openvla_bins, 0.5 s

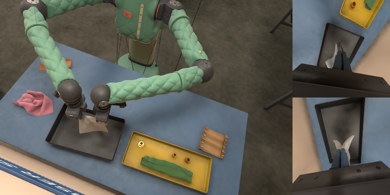R -323 89 892, -11 56 82, 12 -82 57, 3. L -199 108 896, -10 56 82, -11 82 -57, 3. Base. Camera 1089, 9 -44 -89

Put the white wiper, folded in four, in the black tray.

128 178 107 120 134 144 10 127 183 104 120 135 145 12 128 128 128
